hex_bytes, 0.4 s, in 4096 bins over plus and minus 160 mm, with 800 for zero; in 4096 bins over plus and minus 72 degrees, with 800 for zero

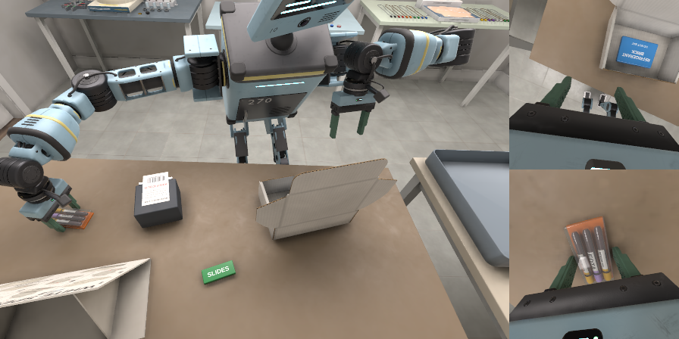R -545 654 361, 0 100 0, -10 0 -99, 66. L 293 465 559, 6 97 -25, -98 0 -22, 80. Base. Camera 667, 2 76 65, 100 -3 0

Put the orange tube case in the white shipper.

800800800800800800963800800800800800800451800800800
